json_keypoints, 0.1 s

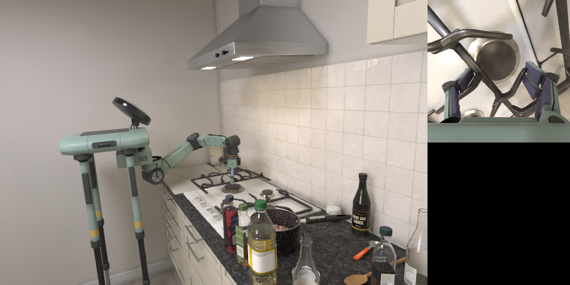R 692 -194 994, 5 23 -97, 45 86 23, 96. Base. Camera 98 -1693 1524, 30 94 -18, 95 -32 -6
{"arm": {"points": [685.3, -221.1, 1110.3, 665.5, -243.9, 980.4, 718.1, -143.4, 1006.9]}, "base": [0.0, 0.0, 0.000]}

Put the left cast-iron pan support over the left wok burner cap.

{"arm": {"points": [697.8, -260.4, 1115.0, 680.7, -277.8, 985.8, 730.0, -185.9, 1011.5]}, "base": [0.1, 0.0, 0.000]}
